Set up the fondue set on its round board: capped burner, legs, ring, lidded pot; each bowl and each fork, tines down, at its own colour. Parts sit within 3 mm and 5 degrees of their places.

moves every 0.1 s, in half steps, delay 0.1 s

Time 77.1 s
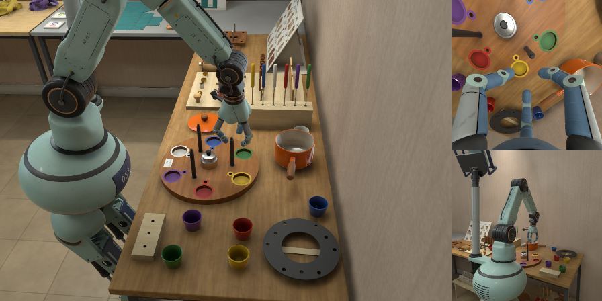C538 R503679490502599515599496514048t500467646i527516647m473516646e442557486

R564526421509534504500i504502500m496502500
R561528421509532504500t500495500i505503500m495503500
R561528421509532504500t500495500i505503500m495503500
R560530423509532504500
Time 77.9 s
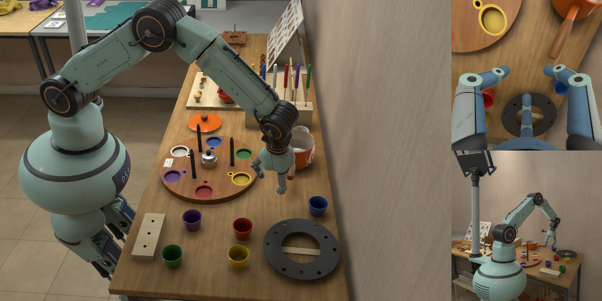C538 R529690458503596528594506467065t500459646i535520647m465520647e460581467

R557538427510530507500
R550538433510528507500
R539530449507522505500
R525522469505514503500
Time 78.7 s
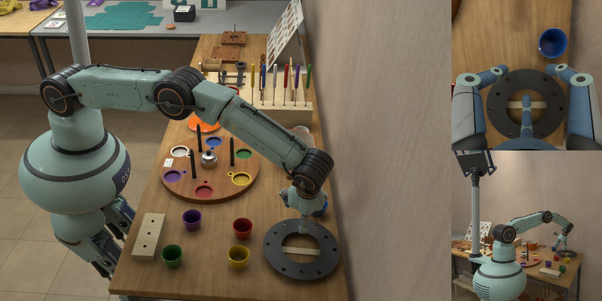C538 R544702438504593536580518443071t500457646i538522647m462522646e469613453

R500514500
R498528499
R498538499
R498536499
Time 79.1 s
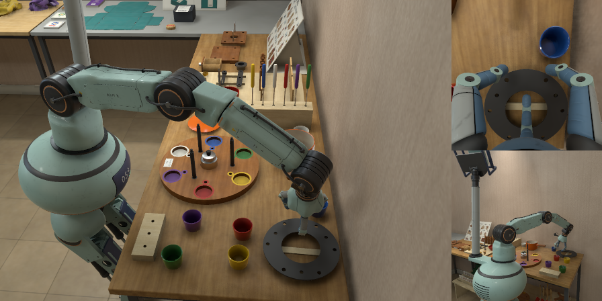C538 R544705438505593536580518443071t500457646i538522647m462522646e469615453

R498532499
R500526500
R500516500
R500506500
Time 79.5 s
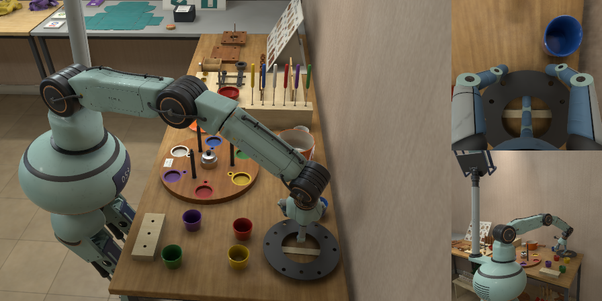C538 R544712438505593536580518443071t500457646i538522647m462522646e470620452

hold
Rt500506501i495497500m505498501
Rt500512501i489494500m510495501
Rt500512500i489494500m510495500
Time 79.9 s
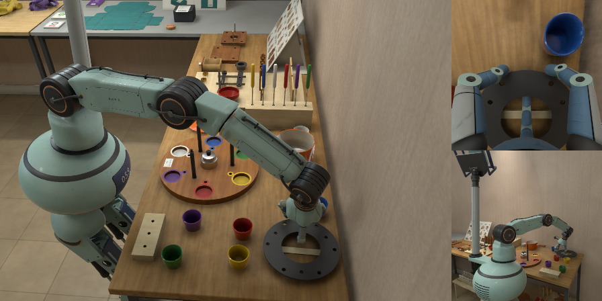C538 R544712438505593535580518443065t500460647i536521647m465520647e470620452

Rt500502499i498499499m502499499
Rt500504498i495497498m505497498
Rt500505498i494497498m506496498
Rt500509498i491495497m509494497
Rt500508498i491495497m510494497
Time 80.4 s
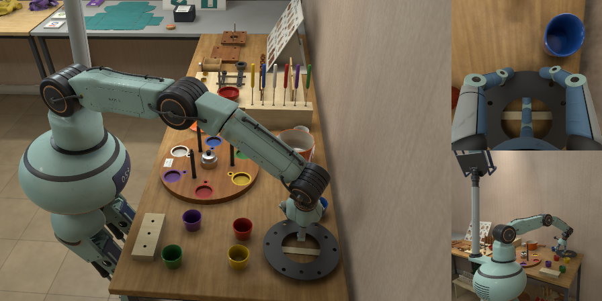C538 R544712438505593536580518443049t500468646i528516646m472516646e470620452

Rt500507499i489495497m511494497
Rt500507498i488495497m512493496
Rt500508497i488495496m513493495
Rt500509497i487494495m514492495
Ri486494495m515491494
R500500497t500510497i485493495m516491494
Rt500511496i483493494m517490493
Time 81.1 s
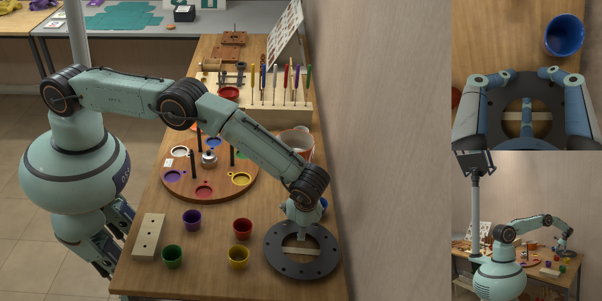C538 R544712438505593536580518443044t500471645i527514646m473516646e470620452

Rt500512496i482492493m518490493
Rt500513495i481492492m518489492
Rt500513495i481491492m520489491
R501498498t500512495i483495493m521487490
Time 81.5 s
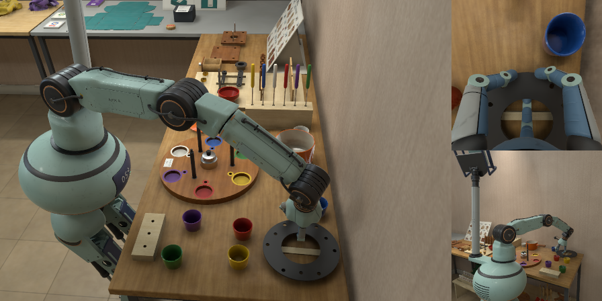C538 R544713438504593537580519443037t500475644i522509644m474516646e470621452

R501490498i487498495
R501476498t500509497i489500496m519488491
R499464502t500507497i490501497m517488492
R493462510497502500500t500507498i491502498m516488493
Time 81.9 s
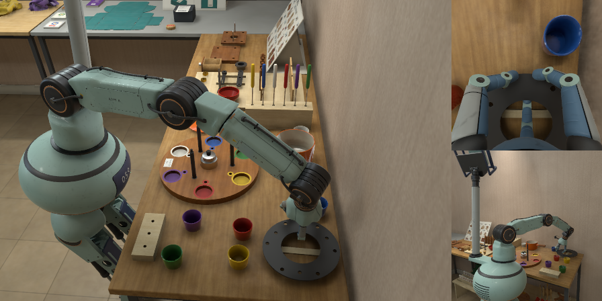C538 R544710438505593537580519443036t500476644i521507643m474516646e469620452

R484460526494506501500t500506498i492503498m515488493
R470460545494508501500t500505499i492504499m515488494
R460460560494510501500t500504499i493505499m514488494
R453464565494510501500i494505499m514489494
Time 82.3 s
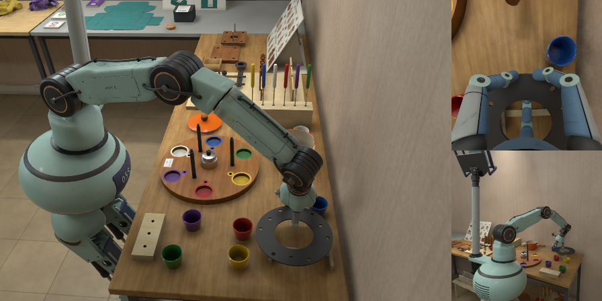C538 R539703445506593536577518439036t500476644i521508643m472516646e468605455

R453464565497510500500t500503499i496506500m514490494
R455462563499510502500t500502499i497507500m514491494
R455462566496510502500t499501499i498508501m514491494
R455462566496510502500
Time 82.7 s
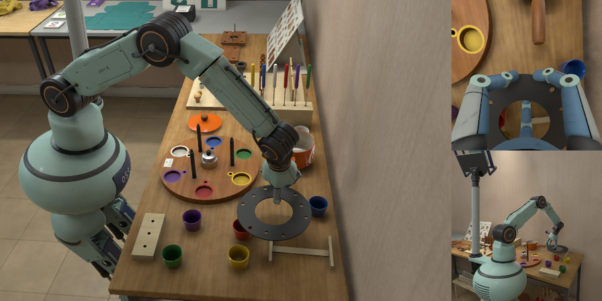C538 R529695459510593535572518433037t500476644i520509643m470516647e462585463

R456460565498510503500t499502500i497506501m515489494
R456458562498510503500t499504499i494504499m518488492
R455456563496510502500t499504499i493503499m519488492
R455456563497510500500t499504499i494503499
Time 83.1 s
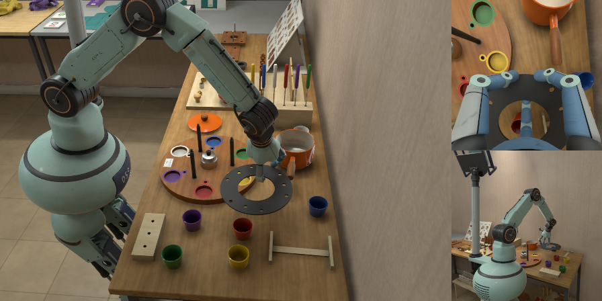C538 R520687473512593534567518427038t500476644i520511644m470516647e454570472

R456458565499510502500t499503499i496503500m518489492
R455460563498510503500t499502499i497504500m518490493
R455460566498510503500t499502499m517490493
R454464568499510502500t499501499i497505500
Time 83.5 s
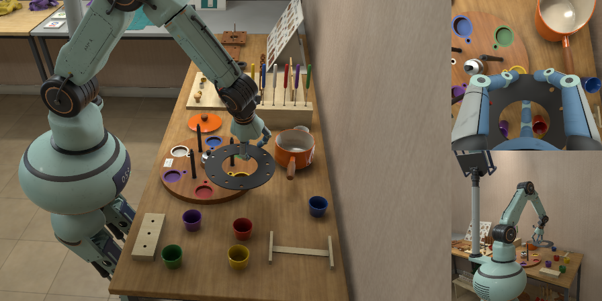C538 R509678489516593533560517422038t500476644i520511644m470516647e441556482

R453470570499510502500t499501500
R453476570498510503500t499502499
R454484571498510503500t499503499i496504500m519489492
R455494573499510502500
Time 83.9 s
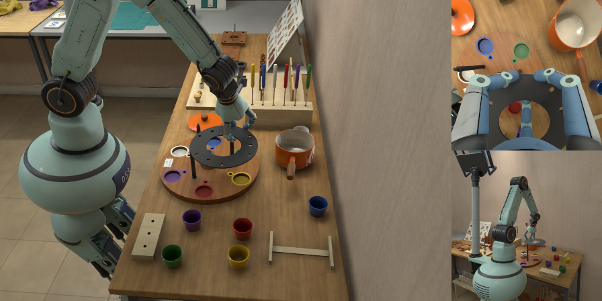C538 R500673503518593532554518418038t500476644i520511644m470516647e433551488

R455504573499510502500
R457512570499510502500
R464516558499508502500
R473518542499506502500
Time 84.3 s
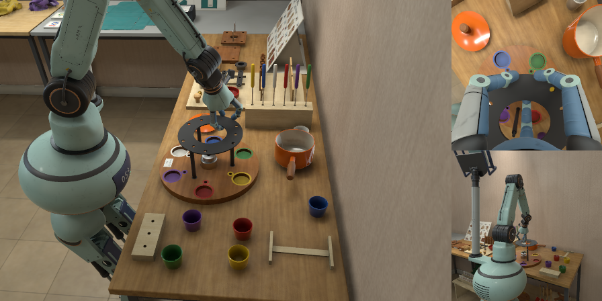C538 R491675518521593531548518414038t500476644i520511644m471517647e427547494

R484514523498504503500
R493506510
hold
R497500498
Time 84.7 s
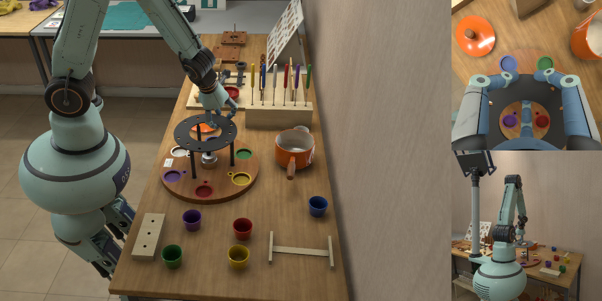C538 R489678523522593530545518413038t500476644i520511644m471517647e427547496

R497500498
R497500498498500503500
hold
hold
hold
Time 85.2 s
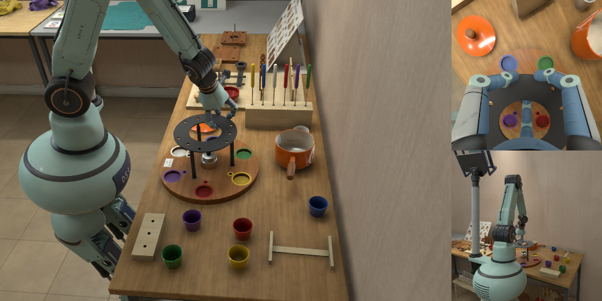C538 R488678523521593531545518413038t500476644i520511644m471517647e427547496

Rt499502500i496505500
R497500500
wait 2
Rt499501499i497505500m517490492
Ri498505500m516491493
R498500499498498503500t499500500m515491494
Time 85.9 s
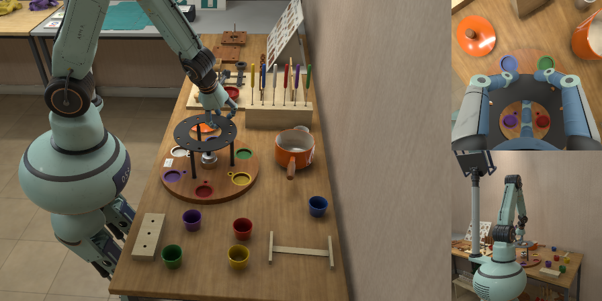C538 R488678523521593530545518413038t500476644i520511644m471517647e427547496

R497506500495492504500t499501500i496504500m517490493
R499512502495486504500t499503499i494503499m519488491
R499512502496490502500t499504499i493503499m520488491
R498508499t499503499i494503499
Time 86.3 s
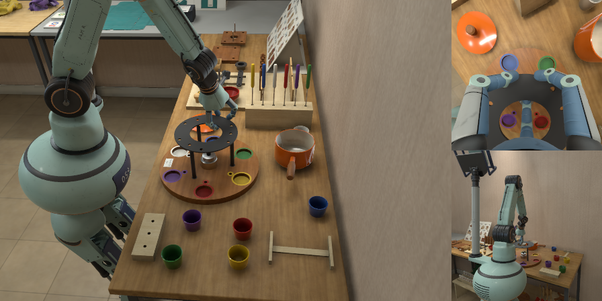C538 R488680523518593531551518416038t500476644i521511644m471517646e430549497

Rt499503499m519488491
R497500498
Rt499502499i495504500m518489492
hold
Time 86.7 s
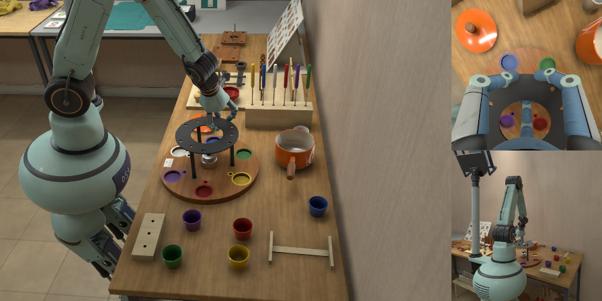C538 R488680523518593531551518416037t500476644i521511644m472516646e430549497

hold
R498502499497500500500
R498504499
R498508499497502500500
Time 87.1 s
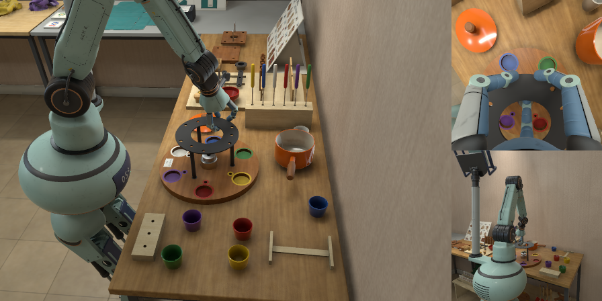C538 R488681523519593531551518416037t500476644i521511644m472516646e430549497

R498510499
R497510500
R497510500
hold
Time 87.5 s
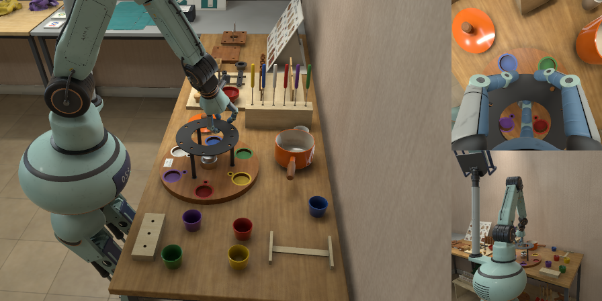C538 R488683523520593531550517415037t500476644i521511644m472516646e432550497

hold
hold
R497506498
R497514498500498500500t499502500i497502500m514492495
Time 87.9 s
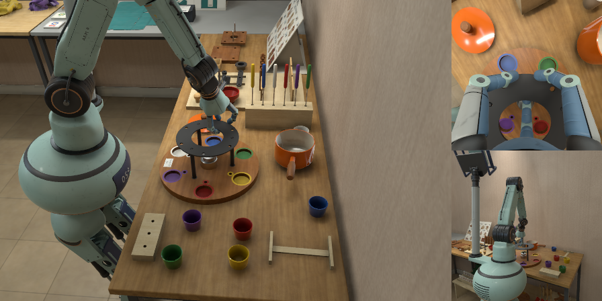C538 R488684523520593531550517415037t500476644i520511644m472516646e432550497

R497512498t500501500i499501500m505497499
Rt500499500i501501500m499501500
Rt500497500i503502500m497502500
Rt500495500i505504501m496503500
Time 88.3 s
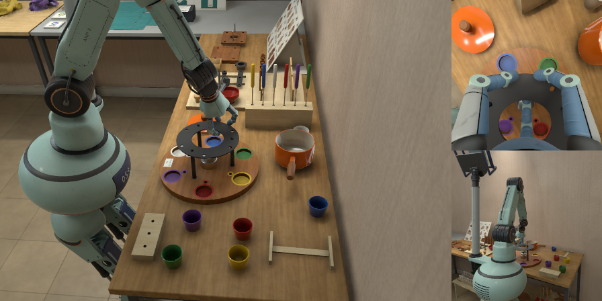C538 R488685523520593532551518416039t500476644i521510644m470517646e434551497

Rt500489502i510507502m495503500
Rt500487503i511508502
Rt500487503i507506501m500499500
Rt500484502i507505501m498501500
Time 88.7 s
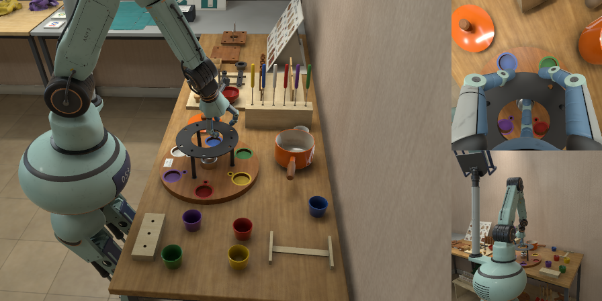C538 R488685523519593531551518416054t500467645i530516646m466520646e434551497

R497502498500500500500t500484500i506504500m496502500
R493502495503500500500t500486500
R493500495t500498500
R493496495t500506500
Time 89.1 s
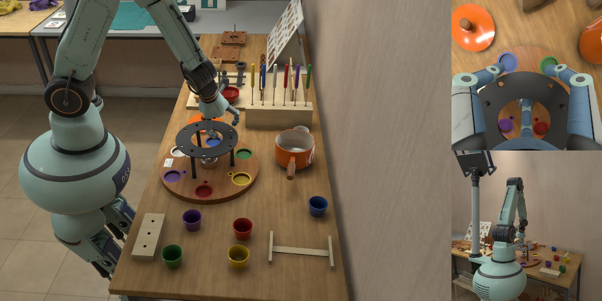C538 R487685523519593532551519416075t500449646i537521646m463521646e434551496

R494480498t500508500
R498464499
R507458500500502503500
R520460500499506504500t500494500i506503500m494504500
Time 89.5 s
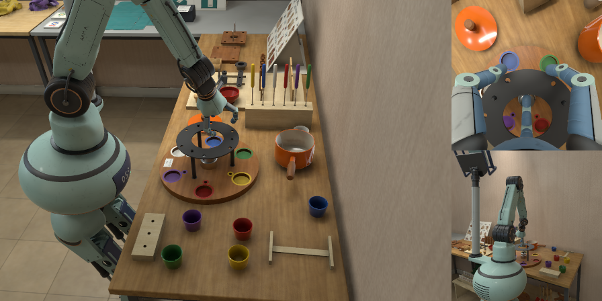C538 R486681522520592533551519416072t500455646i538522646m462522646e430549496

R543470499496514509500t500493500i507504500m493504500
R567480496492522514500t500495500i505503500m495503500
R585486492491526516500t500490500i510505500m491506500
R593490490491528516500t500495500i505503500m495503500
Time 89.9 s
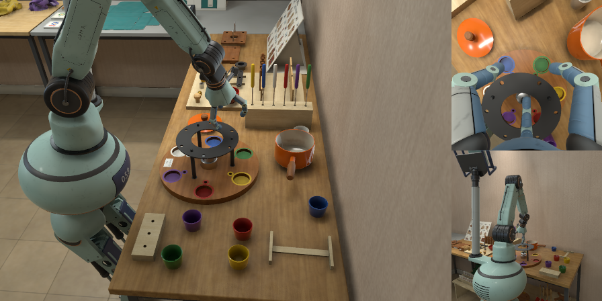C538 R495675522517594528541519411084t500450646i543525646m457525646e430549496

R593496487490530515500t500485500i513507500m487507500
R594502486490532515500t500495500i504503500m496502500
R594512486489532512500t500484500i512507500m488507500
R593520487489530512500t500497500i503502500m497502500
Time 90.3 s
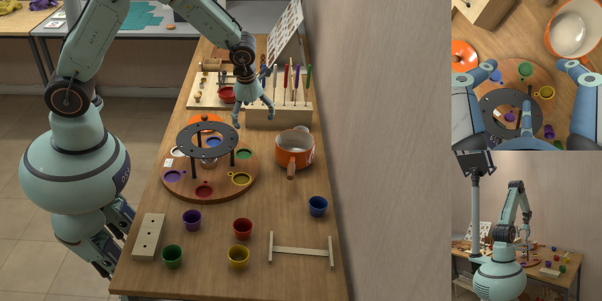C538 R515673519510598518519516403109t500437647i554531647m446531647e443557498

R592522492487530511500t500488500i512507500m488507500
R592522495487530511500t500490501i513507500m487507500
R588522497489528509500i511506500
R581522497488526506500t500495500
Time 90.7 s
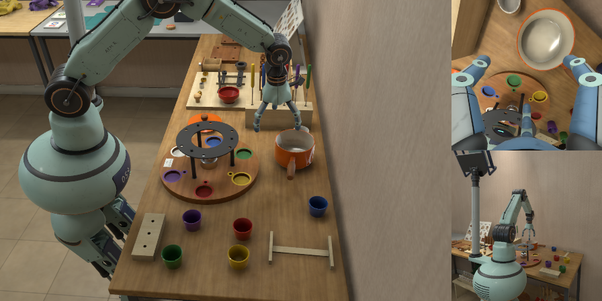C538 R535678516503600508495508400137t500424647i566538647m434538647e458573501

R561518497490522503500t500497499
R538514498494514501500
R520508500497506500500
R507502500498502499500
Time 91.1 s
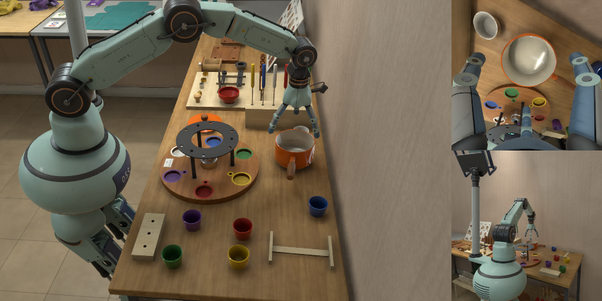C538 R549682515500600501479501402142t500419647i571541647m429541647e469588503

hold
hold
hold
hold
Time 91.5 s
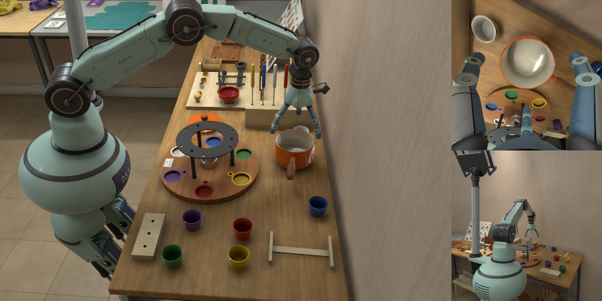C538 R550683515500600500478500402142t500418647i571541647m429541647e469590504

hold
R502498501
hold
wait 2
R500516500
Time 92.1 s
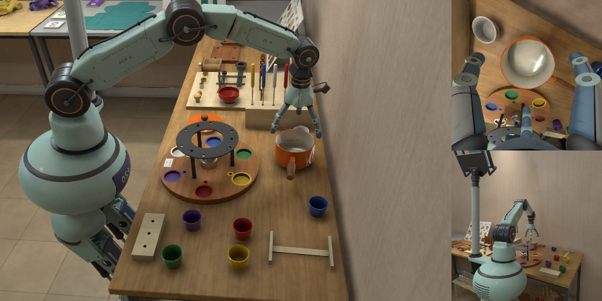C538 R550682516500600500478500402142t500418647i571541647m429541647e469590504

R500532497
R500550497
R498558496499500502500
R498560499
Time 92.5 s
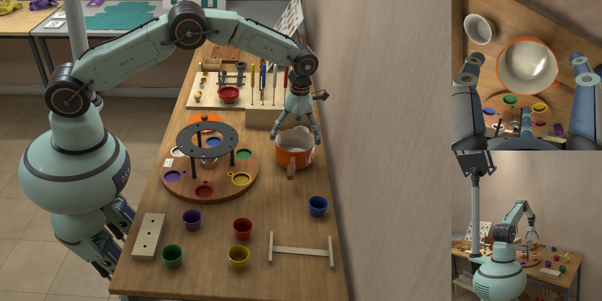C538 R550690515500600500478500402142t500418647i571541647m429541647e471592504

R500550500
R500540500
R500530500
R500518500
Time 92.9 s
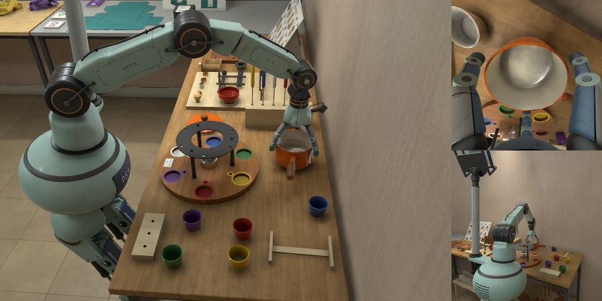C538 R549701515499600499478499402142t500418647i571541647m429541647e473598504

hold
hold
Rt500505500i495497500m506497500
Rt500512500i489494500m511494500
hold
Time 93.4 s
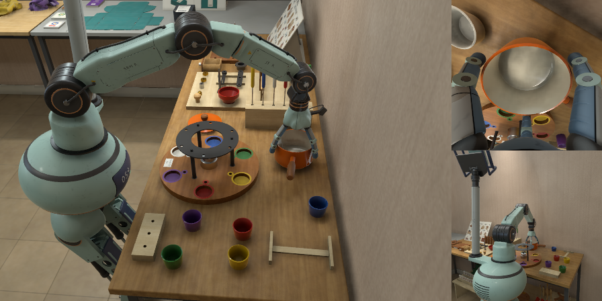C538 R549702515499600499478499402140t500422647i568539647m433539648e474600504

Rt500509499i491495499m508495499
Rt500501501i496498501m504498501
Rt500511503i482490503m518489503
Rt500522504i468482502m532481502
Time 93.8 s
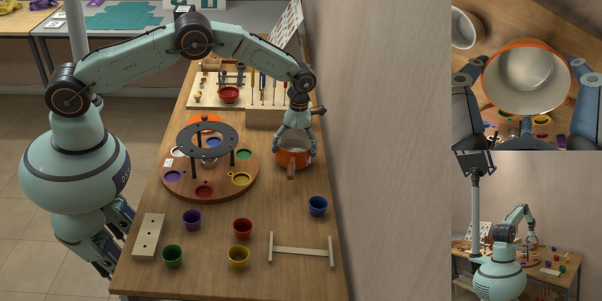C538 R550702515499600500478499402127t500427647i561536647m438536647e474600504

Rt500527503i464479500m537479500
hold
Rm536479500
Rm536478500
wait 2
R498484499
R494466498500502500500
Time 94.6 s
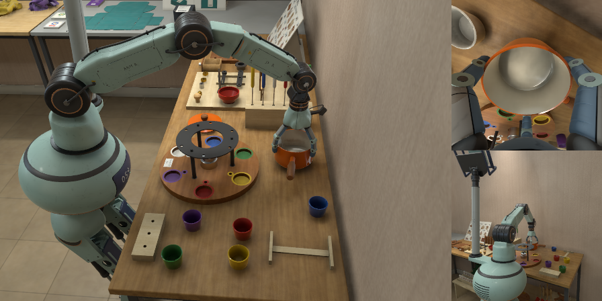C538 R549702515499600499478499402124t500429648i560535647m439535647e474600504

R482442494500506500500
R465420490500510500500
R452410488500510500500
R442408488499512502500
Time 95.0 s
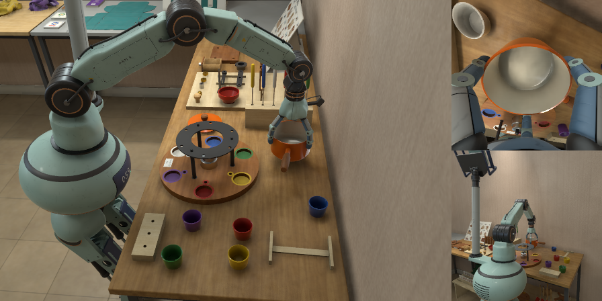C538 R544690513500600500473500404124t500429648i560535647m440535648e469590503

R435414488499512502500m535477499
R432418488499512502500
R425424491499514502500
R418432491499514502500
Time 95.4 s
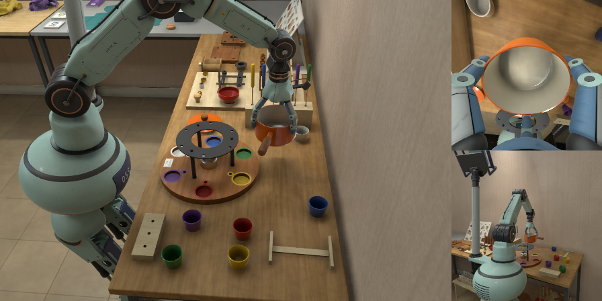C538 R530673511500600501464501407124t500429648i560535648m439535648e457570500

R413440492498512503500
R410448492498512503500
R405462491499512502500
R399474490499512502500
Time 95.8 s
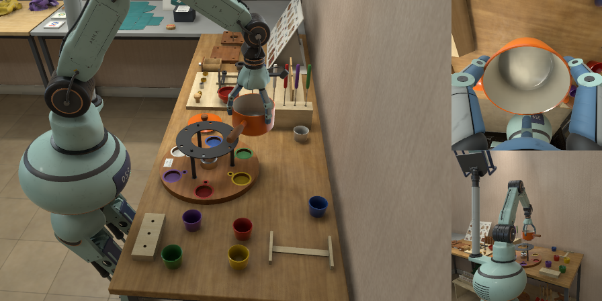C538 R511662509500600500455500410124t500429648i560535648m439535648e440555498

R398486488498512503500
R399498490498512503500i466479499m535476499
R405510491498512503500
R415516491499512502500
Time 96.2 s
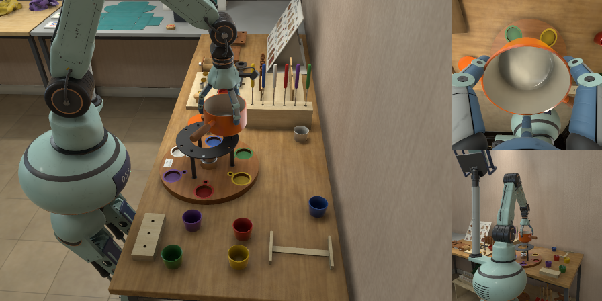C538 R487661507500600500447500415124t500429648i560535648m439535648e420544496

R437516495499510502500
R461514497
R482506497
hold
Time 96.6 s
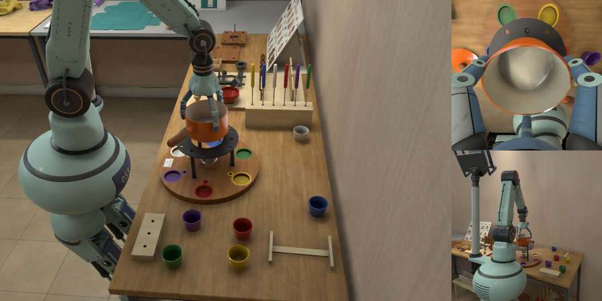C538 R477665506500600500443500418124t500429648i560535648m439535648e415543495

R500494500
R500494500499502502500
hold
R500496500499500502500
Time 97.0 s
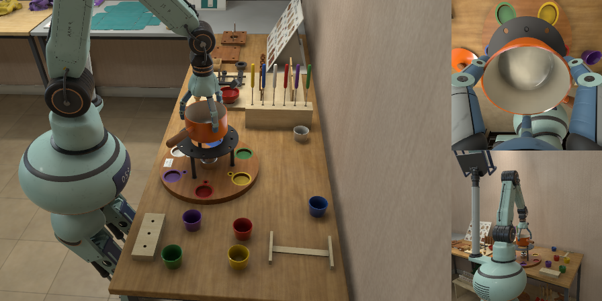C538 R477665505499600500442499418124t500429648i560535648m439535648e415543495

hold
R499504502498498503500
R499514502t500525502i466478499m534475499
R500516500
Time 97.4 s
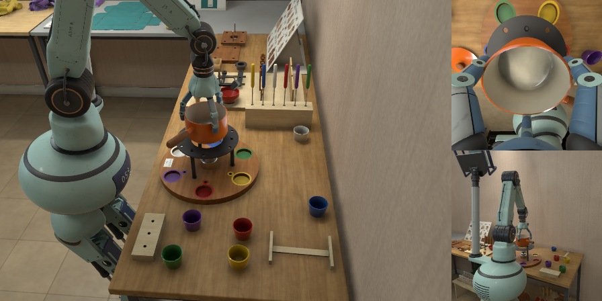C538 R477667506498600499443498418124t500429648i560535648m439535648e417543495

R498512499
R498508499497500500500
R500506500
hold
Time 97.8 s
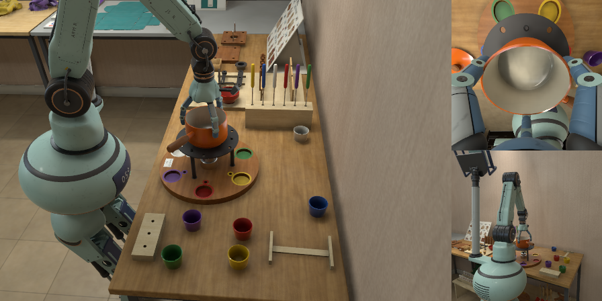C538 R477670506498600499443497418124t500428647i560534648m439534648e420544496

R500496500
hold
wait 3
R500500500500500500500t500513502i483489502m518487502
Rt500499500i500500501m500500501
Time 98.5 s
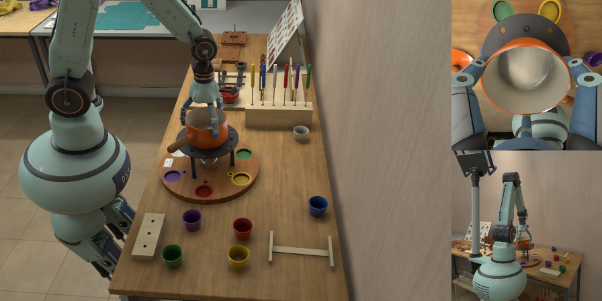C538 R477671506498600499443498418124t500428647i560534648m439534648e420544496

Rt500498500i502501500m498501500
Rt500496500i503502500m497502500
Rt500495500i505503500m496503500
Rt500496500i505503500m495503500
